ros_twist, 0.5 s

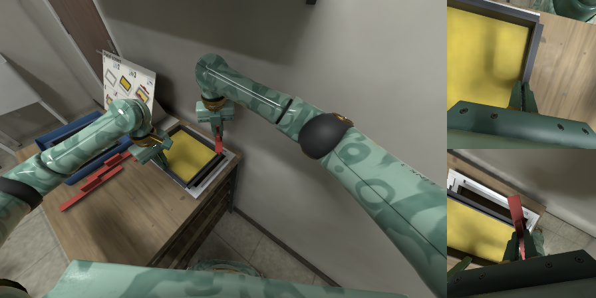R 530 56 149, 4 -5 -100, 12 -99 6, 11. L 427 241 79, -4 -11 -99, -83 56 -3, 4. Base. Camera 153 6 523, 63 5 -77, 8 -100 0

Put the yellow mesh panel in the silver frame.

right_twist: {linear: {x: 0.000, y: 0.000, z: 0.000}, angular: {x: 0.00, y: 0.00, z: 0.00}}
right_gripper: {position: 0.000}
left_twist: {linear: {x: 0.034, y: -0.026, z: -0.025}, angular: {x: -0.01, y: 0.00, z: 0.03}}
left_gripper: {position: 0.000}
cmd_vel: {linear: {x: 0.000, y: 0.000}, angular: {z: 0.000}}
